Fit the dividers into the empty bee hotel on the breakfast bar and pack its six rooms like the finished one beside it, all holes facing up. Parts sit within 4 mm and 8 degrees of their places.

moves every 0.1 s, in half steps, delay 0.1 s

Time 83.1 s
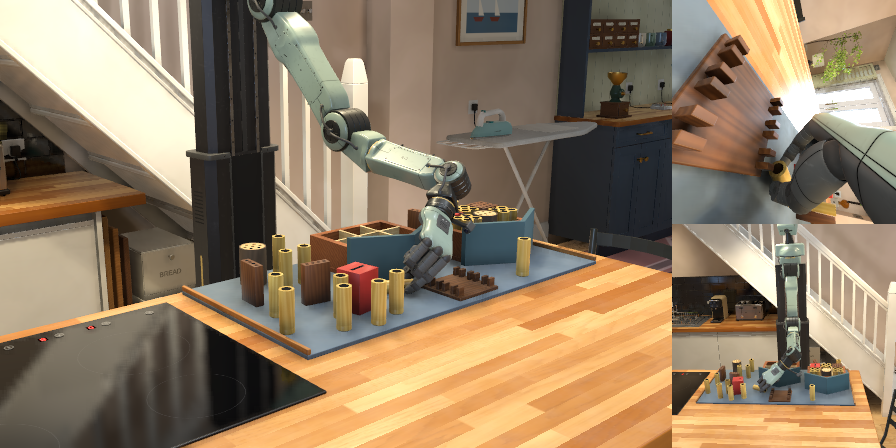C514 R540633644437577488518500402011t520534648i521577650m508552586r487548576e508566739

Rm500500496r500500497
Rm500500496r500500497
R500494500m500500496r500501497
R500484500
R500468500m500500496r500501497
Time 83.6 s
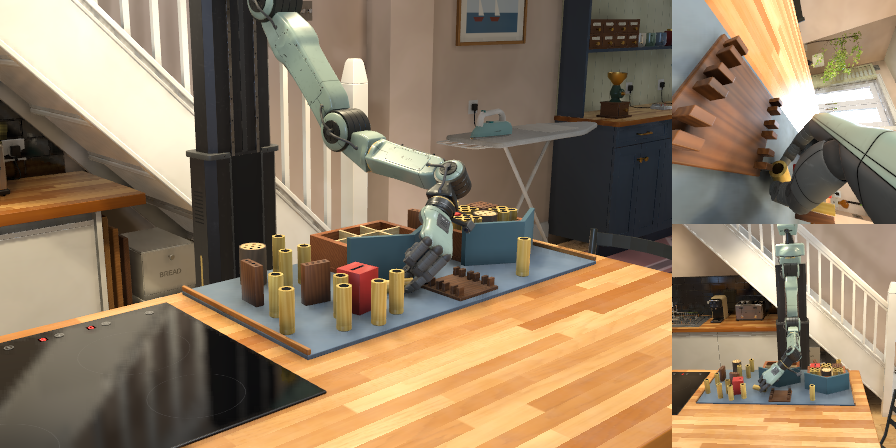C514 R540632644437577488518500402011t520534648i521577650m508552579r487549571e508566740

R502446501
R499432502501500494500
R496432502505498484500t501506499m500502499r500501498
R493436503507498476500
R494434506509498470500
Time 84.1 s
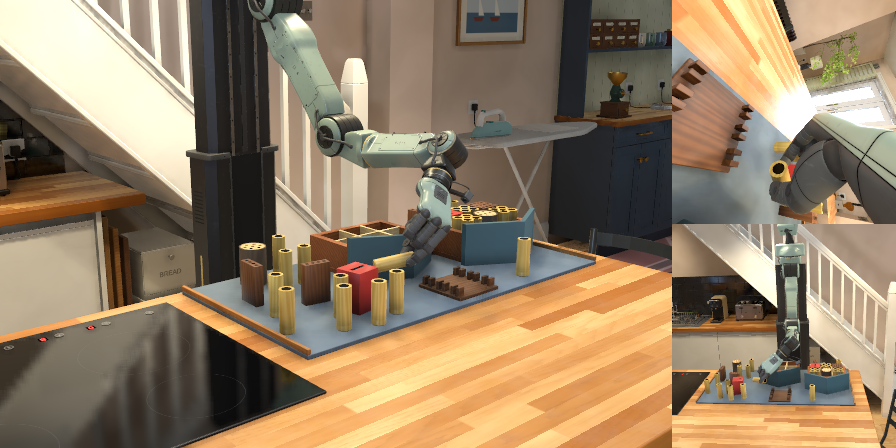C514 R540615645446584490520501402012t520534648i521577650m508554576r487551568e503571742

R495436511510498469500
R494440517508498468500
R495446523509498466500
R496452530511498467500
R495458535511498467500
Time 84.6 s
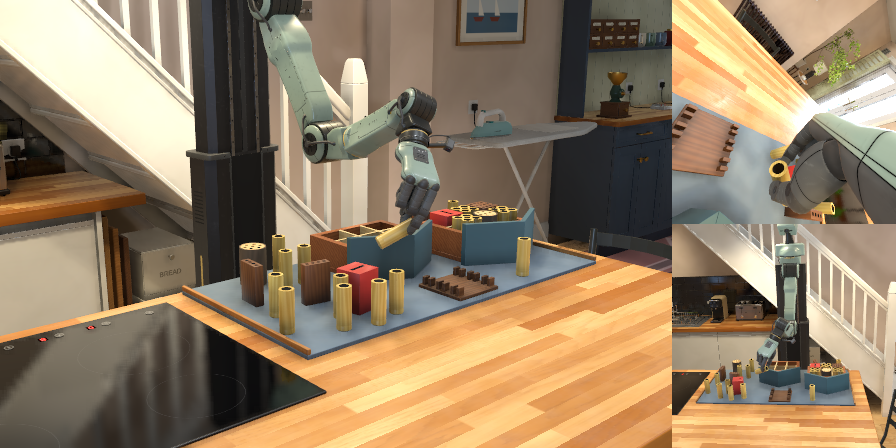C514 R540600650476597496523502403012t520534648i521577650m508554576r487551567e494575744

R495466539511498467500
R495472542511498467500
R497480547512498465500
R496484549510498464500
R496490549511498467500
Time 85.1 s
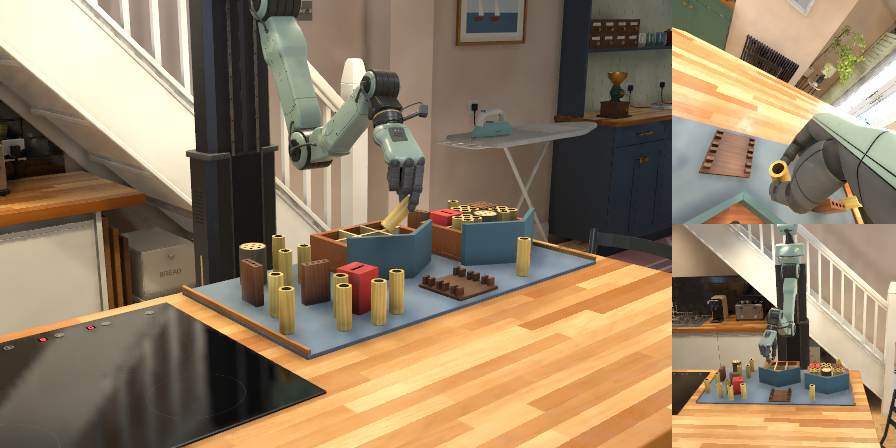C514 R540592664512599505527502404012t520534648i521577650m508554576r487551567e484580751

R497494550511498467500
R496500552512498465500
R496502552512498465500
R497502555510498464500
R497504555509498466500
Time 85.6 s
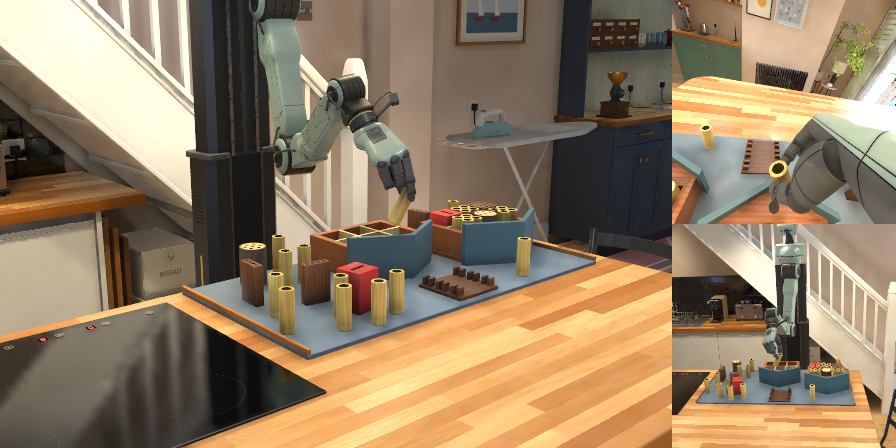C514 R541591678540591514529502404012t520534648i521577650m508554576r487551567e473586763

R496504556509498466500
R498504557509496466500
R498506557511496467500
R499506556509498470500
R499504547507498476500
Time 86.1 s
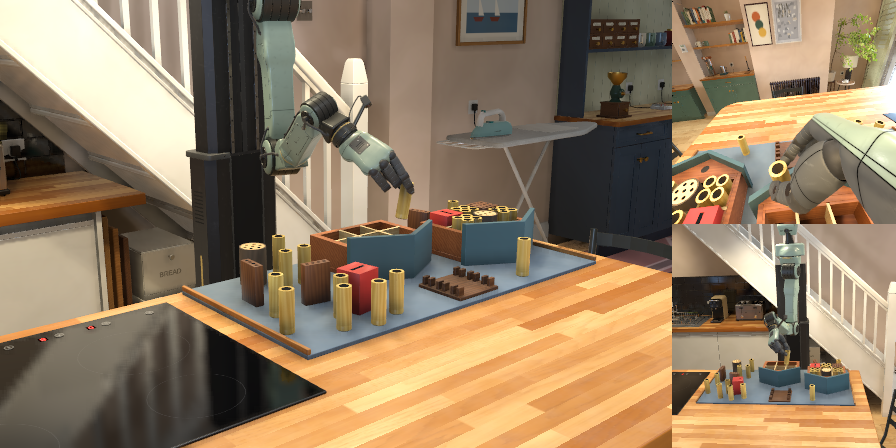C514 R541592694565573522532500405012t520534648i521577650m508554576r487551567e464589782

R500504535506498483500
R500508519505500489500
R499512509502500492500
hold
R499504502501498498500
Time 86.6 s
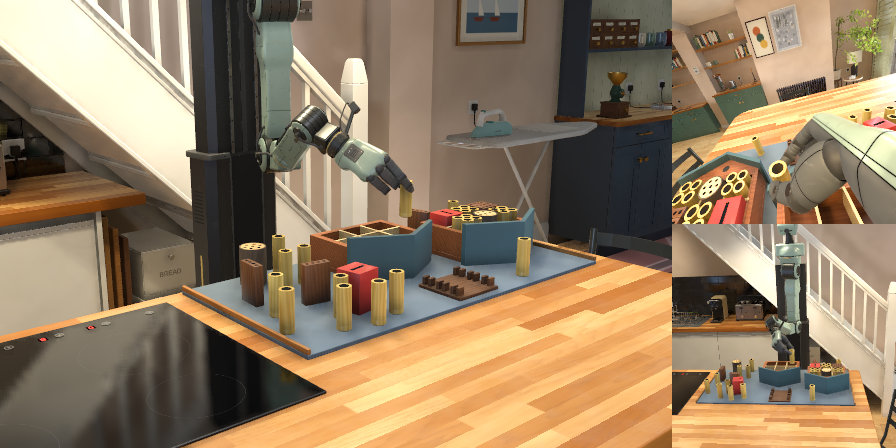C514 R541593700572565525533500406012t520534648i521577650m508554576r487551567e462589789

hold
hold
R502502501
R502510501
R500520500
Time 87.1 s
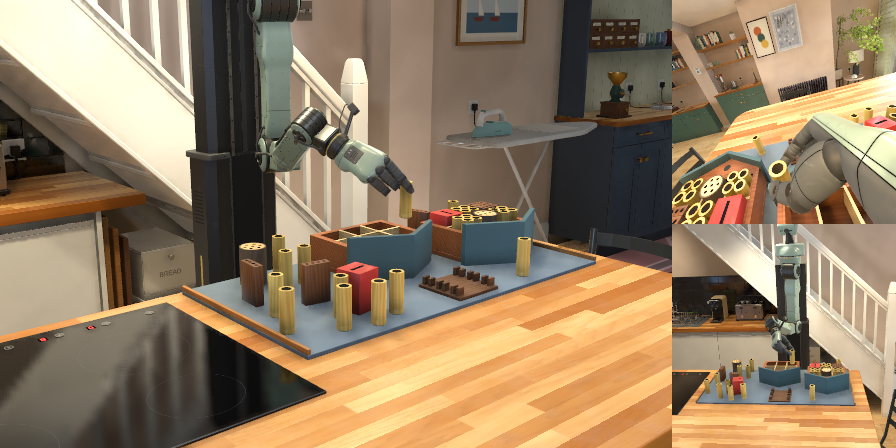C514 R541595700572565526534500406012t520534648i521577650m508554576r487551567e461589790

R498530499
R498536499
R500540500
R502542501
R504544500
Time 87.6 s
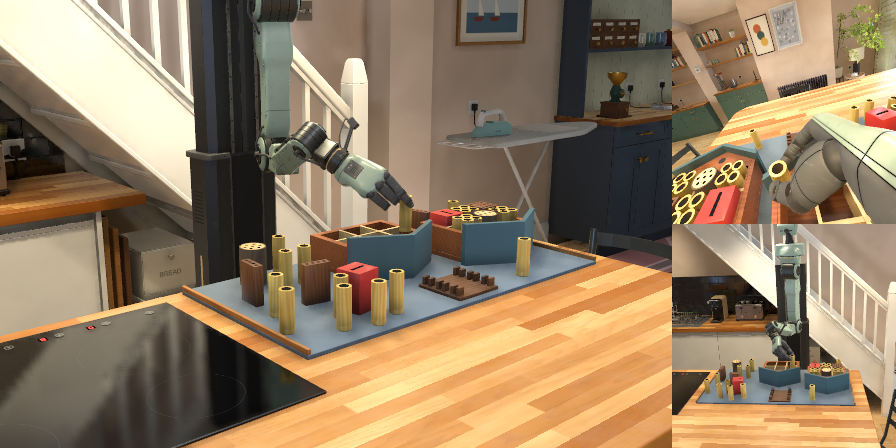C514 R541605700572565526534500406012t520534648i521577650m508554576r487551567e461589792

R507546500
R507544500
R506538499
R503530499
R500522500
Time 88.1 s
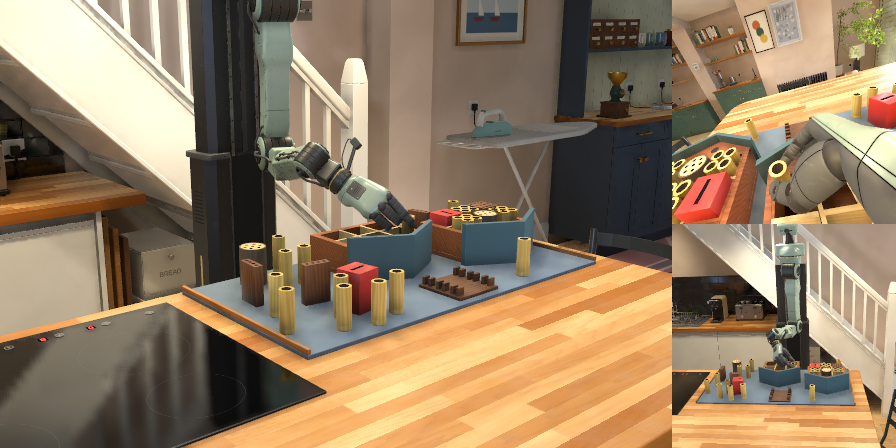C514 R543615700572564526534500406012t520534648i521577650m508554576r487551567e460589793

R500512500
R500506500
hold
hold
Rt500503499i500497499
Rt500501500i499500500
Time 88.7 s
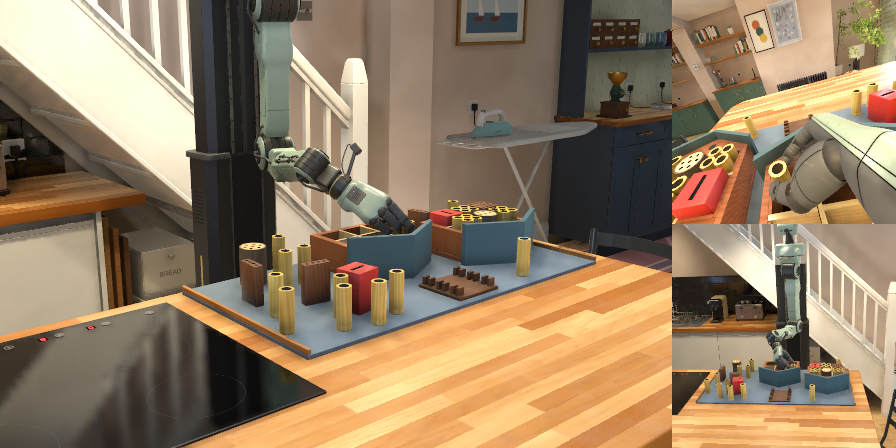C514 R543617699572564526534500406012t520534648i521577650m508554576r487551567e460589793

Rt500499500i500501500
hold
R500498500t500499500i500502500
R500486500
R501468498499500502500
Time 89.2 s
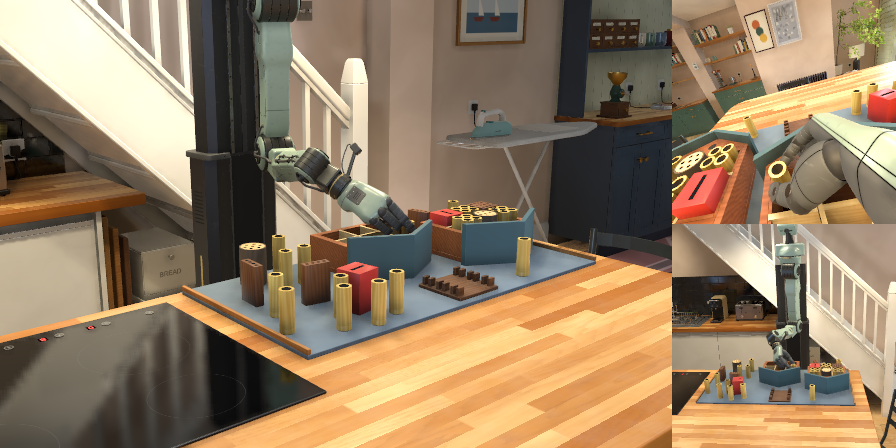C514 R543616700572565526534500406015t520532648i521579650m508554576r487551567e460589793

R499452494498500503500m500500501r500500501
R495450481498502508500t500496500i499504500m500499506r500498506
R493464463498502511500t500493500i499508500m500498509r500499506
R489480442497502512500m500497506r500499507
R485490425497502517500m500499505r500499506
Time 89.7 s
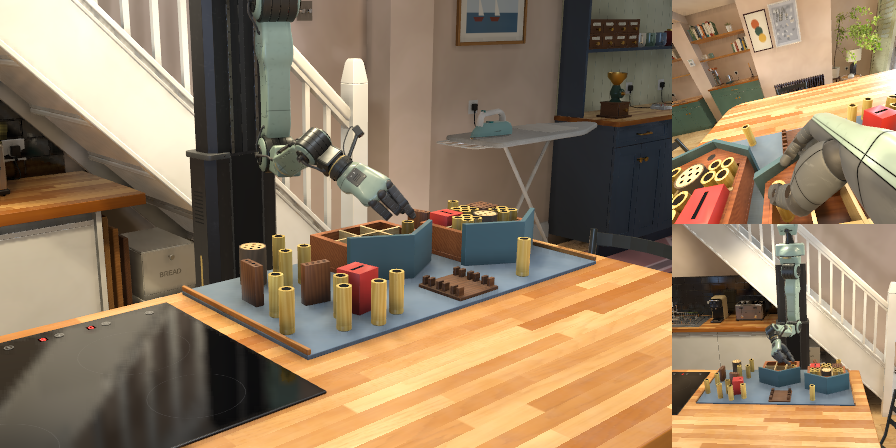C514 R541606692567571523532500405023t520526648i520586650m508552584r487549574e463589785

R482494411495504520500i500502500m500501505r500499505
R480498406494504522500r500500503
R480498403493504524500m500500503r500500502
R479496400493506526500m500500501
R479496400493506526500
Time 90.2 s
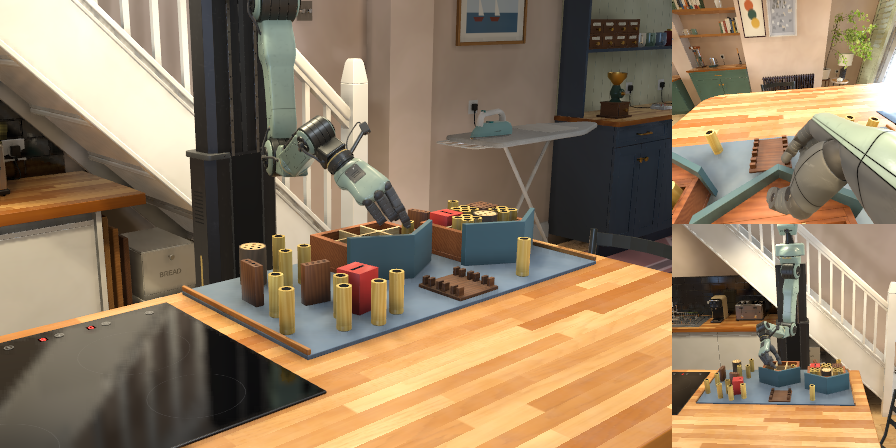C514 R535605665551584517528502404026t520525648i520588650m508552589r487548580e470586762

R481496401493506526500
R481496401490506527500
R481496401490506527500
R482498404491506525500
R483498402491506525500
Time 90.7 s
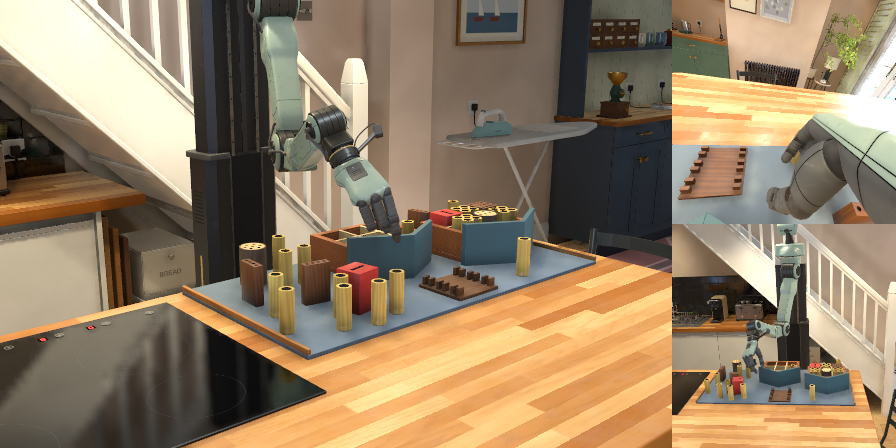C514 R529605640532594510524502403026t520525648i520588650m508552589r487548580e476577739

R481500401491506525500
R481498401491504525500
R482500404491504525500
R484500408491506523500
R485500421494504517500
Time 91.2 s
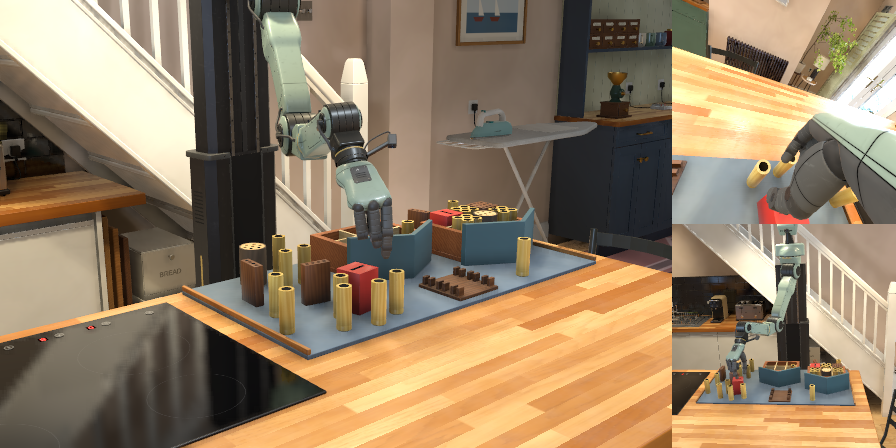C514 R522605612510599504519502402026t520525648i520588650m508552589r487548580e483561718

R487502438494502513500
R490508459494502510500
R498514480
R501514494498500503500
R501510498
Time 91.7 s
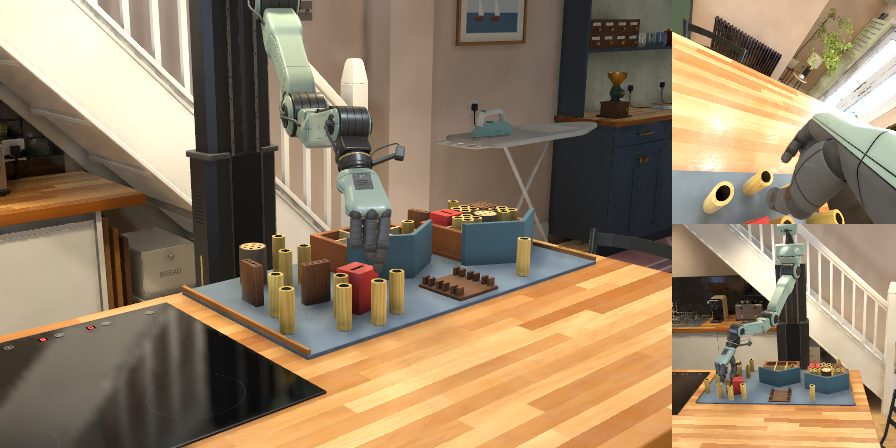C514 R519607600501600501517501401026t520525648i520588650m508552589r487548580e485553711

hold
hold
hold
R502508501t500501500
R504516500t500504500i500497500
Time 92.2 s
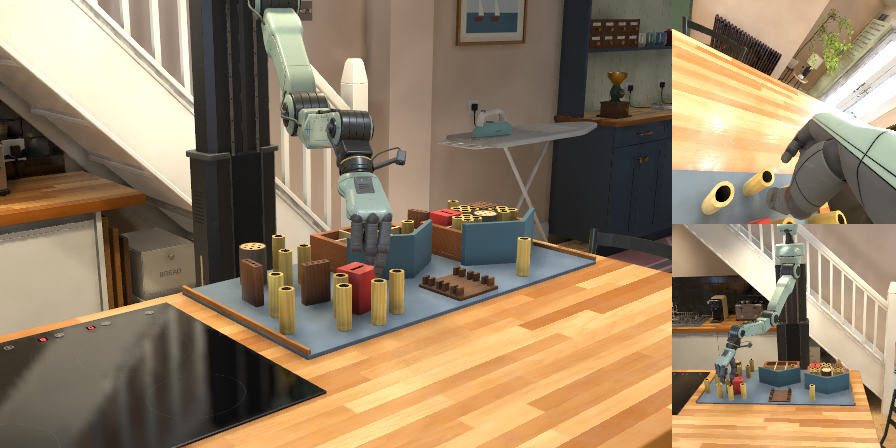C514 R520609599500600500517500401026t520525648i520588650m508552589r487548580e485553711

R507524500
R507526500i500497500
R506528501t499500500i500499500
R506526501t500503500i500496500m500500498r500500497
R506520501t500501500i500499500m499500500r500501500
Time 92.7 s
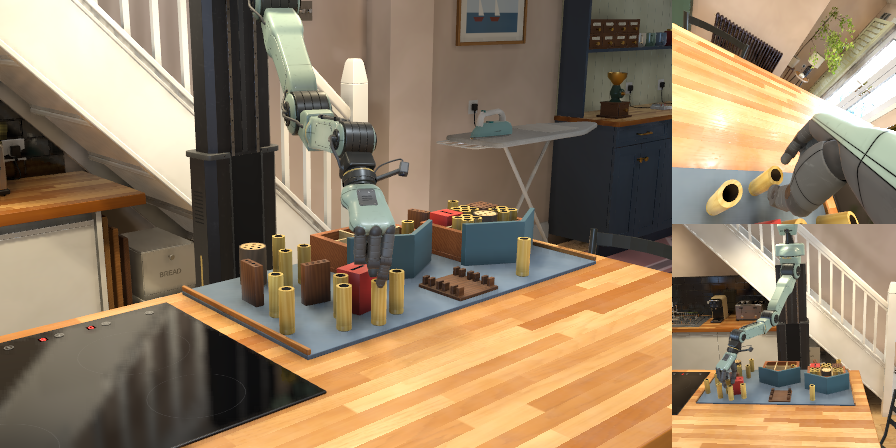C514 R521616599500600501517501401020t519529648i520584650m508552589r487548579e486552710

R505514503t500502500i500498500r500501500
R503508502t500504499i500496499m500500498r500500498
Rt500500501i499500500m500500501r500499501
Rt500498501
Rt500499501i500501501r500500502
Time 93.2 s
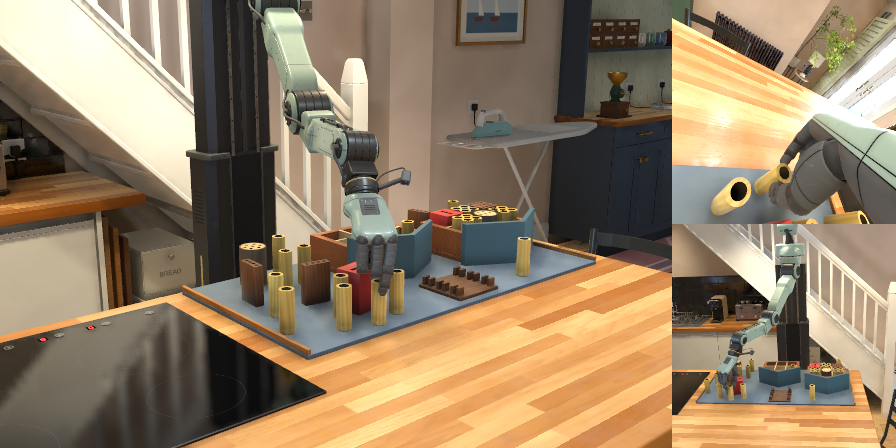C514 R522618600500600500517500401018t519530649i520583650m508552589r487548580e487552710

Rt500504500i500496501
Rt500506499
Rt500506500i501494500
Rt500505500i501492500
Rt500501500i501495499
Rt501504498i501493498m500500497r500500497
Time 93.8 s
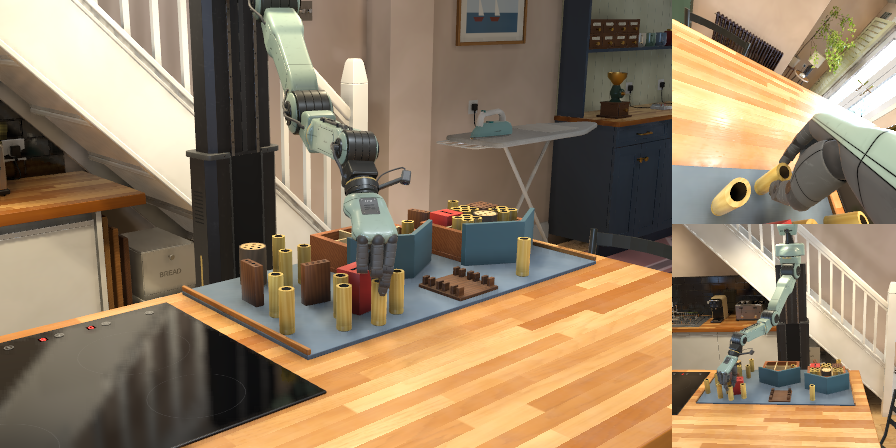C514 R522618600500600500517500401012t519534649i521578651m508552589r487548580e486552710

R500492500t501505498m500500496r500500496
R500478500t501510498i501493499
R499456502t501509499m500500496r500500497
R500436504m500500496r500500497
R502418515500502500500
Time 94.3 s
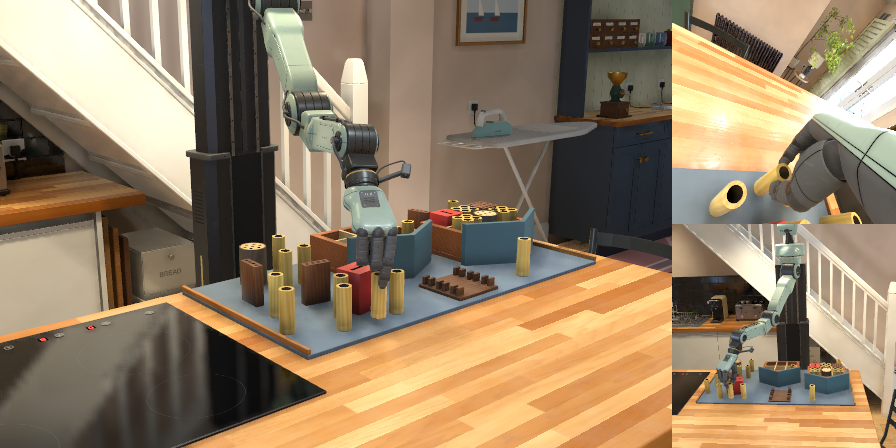C514 R522611600500600500517500401011t520535649i521578651m508552584r487549575e486553711

R506412532i501492498m500500497r500501497
R511424551
R513440567
R514460581
R515476594
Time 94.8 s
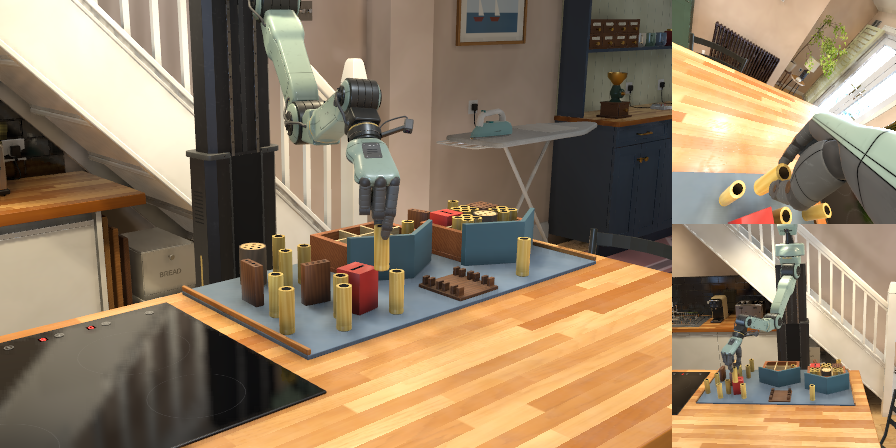C514 R524591613500600499516499401011t520535649i521577651m508552581r487550571e487562721

R516490599
R516498599
R515502601
R517502602
R517502602
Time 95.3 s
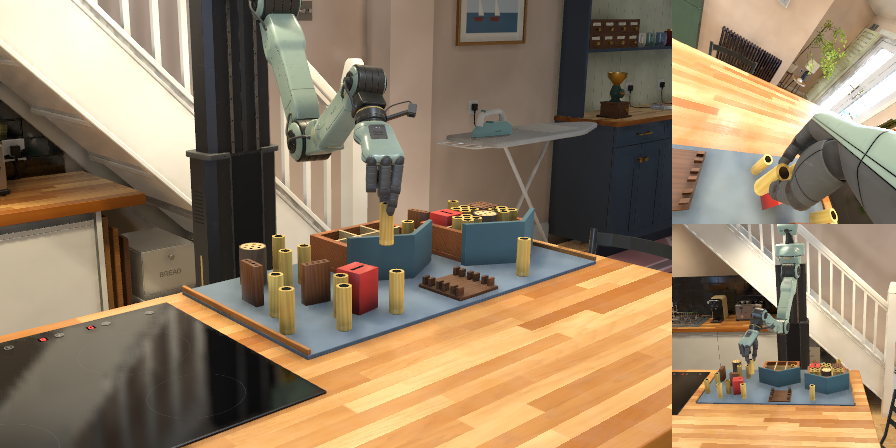C514 R528589640500600499516499401011t520535649i521577651m508552581r487550571e486575739

R517502602
R518502600
R516502599
R515504601
R517502602
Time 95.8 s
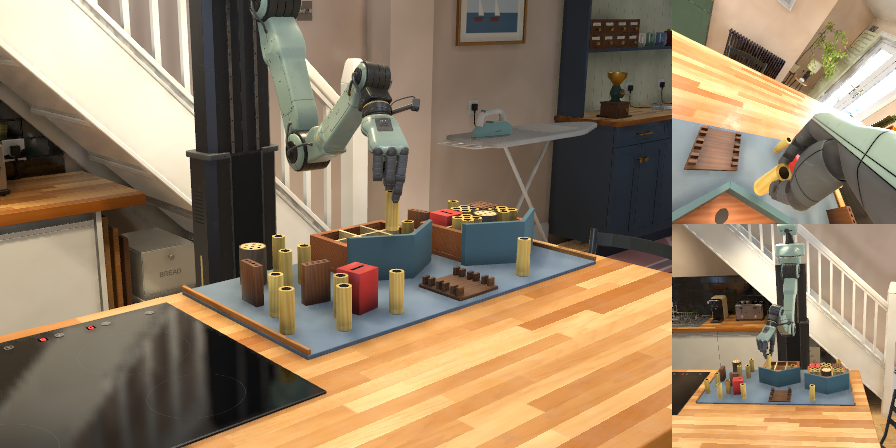C514 R533589668500600499516499401011t520535649i521577651m508552581r487550571e484583757

R517502598
R516502592
R513502578
R510504560
R507508537
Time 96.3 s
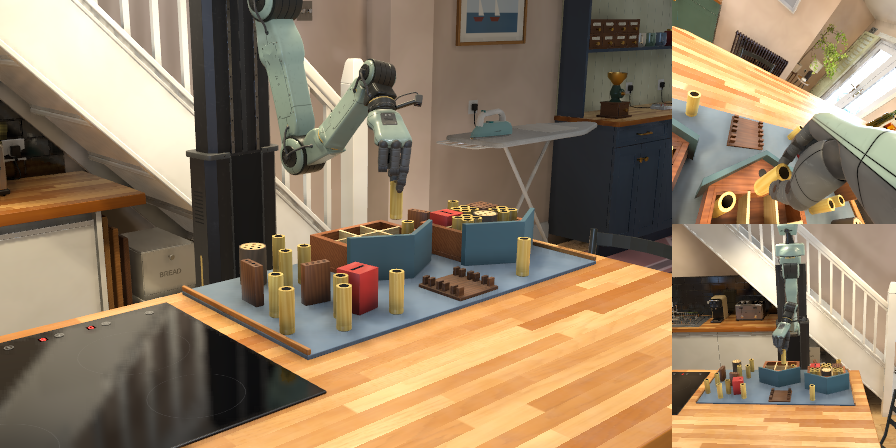C514 R537589692500600499516499401011t520535649i521577651m508552581r487550571e480586769

R503512518
R500512507
R501508503
Rt502508498i500492498m500501499r500501500
hold
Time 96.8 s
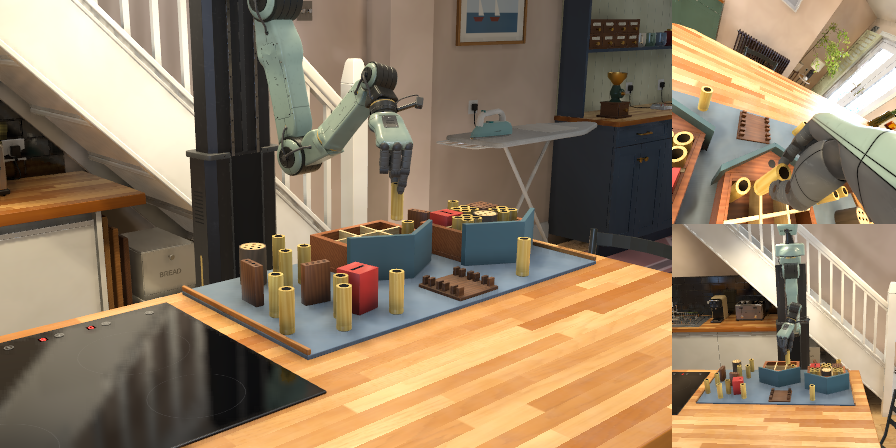C514 R538591696500600500516500401011t520535649i521577651m508552581r487550571e478587771

hold
R500508500
R500520500
R500530500
R500536500
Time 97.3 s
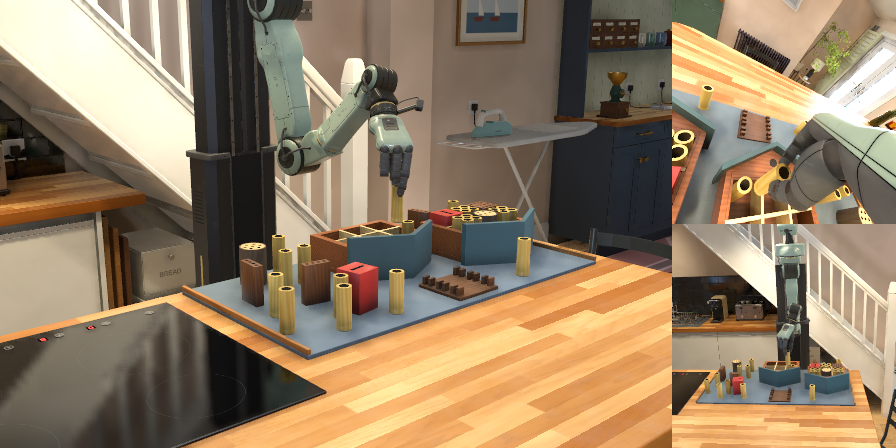C514 R538594696500600500516500401012t521534649i520577651m508553580r487550571e477587773

R501540503
R503542502
R503544499
R503544495
R503542495
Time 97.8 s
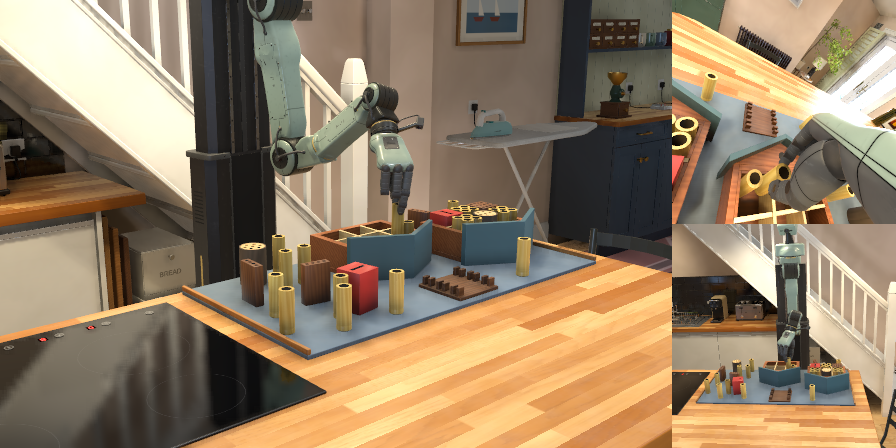C514 R538606696500600500516500401012t521534649i520577651m508553580r487550571e472588777

R501540498
R500532500
R500522500
R500512500
R500506500498500499500
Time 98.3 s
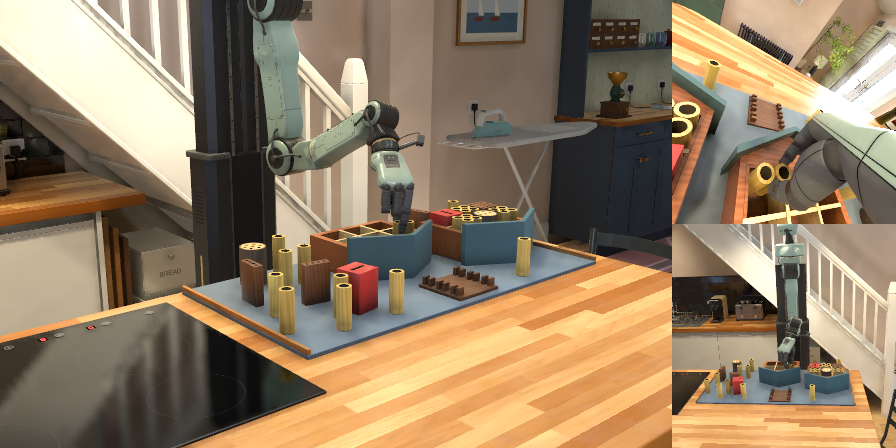C514 R539615696500600500516500401012t521534649i520577651m508553580r487550571e470589779

hold
hold
Rt500507498
hold
Rt500506499i501494499
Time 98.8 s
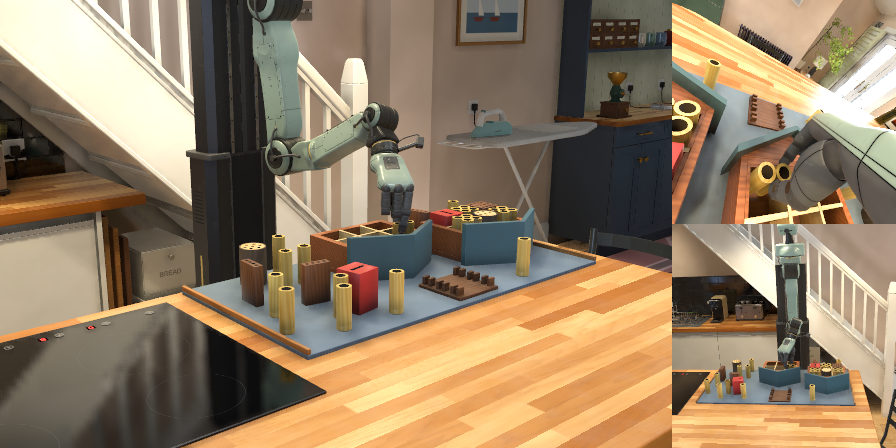C514 R539615696500600500516499401012t521534649i520577651m508553580r487550571e470589779

Rt500502500i500498500
Rt501500500i500501500
hold
Rt500499500i500501500
Rt500499500i500501500
